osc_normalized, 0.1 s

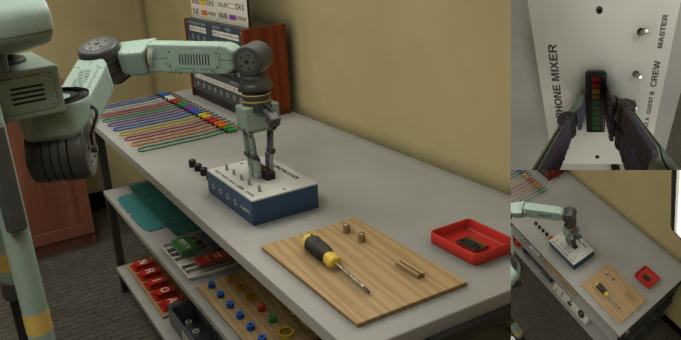R 660 30 80, 0 0 -100, -100 5 0, 24. Base. Camera -8 -1182 576, 44 83 -34, 86 -50 -8

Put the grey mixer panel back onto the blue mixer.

[0.004, -0.004, -0.006, 0.000, 0.000, 0.000, 0.30, 0.000, 0.000, 0.000]
